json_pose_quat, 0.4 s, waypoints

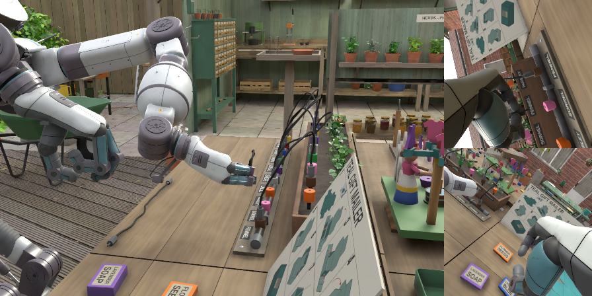R 657 -401 236, 1 0 -100, 98 19 1, 9, tips 24 37 133, 26 79 135, 8 54 93. L 874 -12 126, 67 65 -35, -70 72 1, 0, tips 23 -44 134, 27 -70 136, 8 -55 83. Base. Camera 1052 -1026 499, -23 93 -28, 97 23 -1
{"right": {"position": [0.657, -0.401, 0.236], "rotation": [0.002, 0.637, 0.771, 0.001], "gripper": 0.009, "thumb": [0.024, 0.037, 0.133], "index": [0.026, 0.079, 0.135], "middle": [0.008, 0.054, 0.093]}, "left": {"position": [0.874, -0.012, 0.126], "rotation": [0.526, -0.306, 0.763, 0.217], "gripper": 0.000, "thumb": [0.023, -0.044, 0.134], "index": [0.027, -0.070, 0.136], "middle": [0.008, -0.055, 0.083]}, "base": [0.000, 0.000, 0.000]}

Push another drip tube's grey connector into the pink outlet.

{"right": {"gripper": 0.010, "index": [0.026, 0.080, 0.135], "middle": [0.009, 0.054, 0.092]}, "left": {"position": [0.917, 0.004, 0.091], "rotation": [0.595, -0.249, 0.736, 0.205], "thumb": [0.028, -0.067, 0.121], "index": [0.032, -0.048, 0.120], "middle": [0.008, -0.055, 0.082]}}
